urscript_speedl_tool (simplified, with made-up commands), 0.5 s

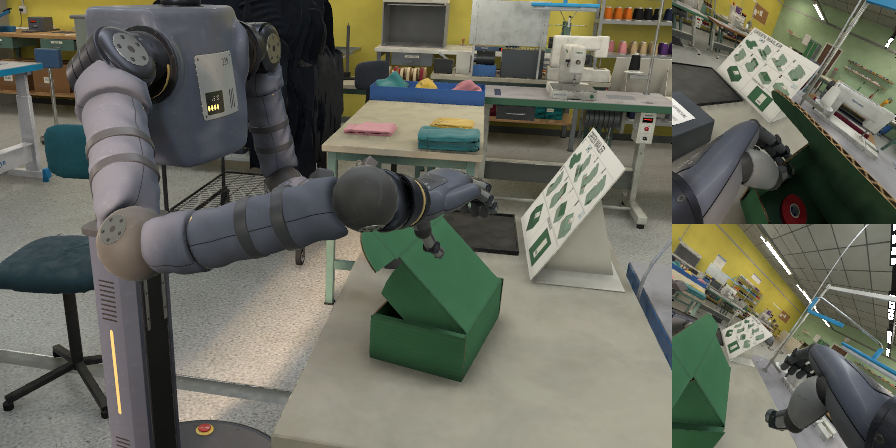R 166 308 848, 42 79 45, 56 -61 55, 62, tips 15 8 124, 21 85 126, 4 86 125, -13 86 121, -28 88 109. L 209 463 1179, 63 44 -64, -71 0 -71, 0, tips 16 -39 124, 22 -53 125, 4 -53 125, -13 -49 122, -27 -50 109. Base. Camera 591, 1 34 94, 100 -2 0

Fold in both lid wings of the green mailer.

right: speedl(in_tool([0.044, 0.016, 0.007, -0.11, 0.15, -0.68]), a=5)
right: rq_move(89)
right: set_thumb([0.000, 0.000, 0.000])
right: set_index([0.000, 0.000, 0.000])
right: set_middle([0.000, 0.000, 0.000])
right: set_ring([0.000, 0.000, 0.000])
right: set_little([0.000, 0.000, 0.000])
left: speedl(in_tool([0.000, 0.000, 0.000, 0.00, 0.00, 0.00]), a=5)
left: rq_move(255)
left: set_thumb([0.000, 0.000, 0.000])
left: set_index([0.000, 0.000, 0.000])
left: set_middle([0.000, 0.000, 0.000])
left: set_ring([0.000, 0.000, 0.000])
left: set_little([0.000, 0.000, 0.000])
set_base([0.000, 0.000, 0.000])
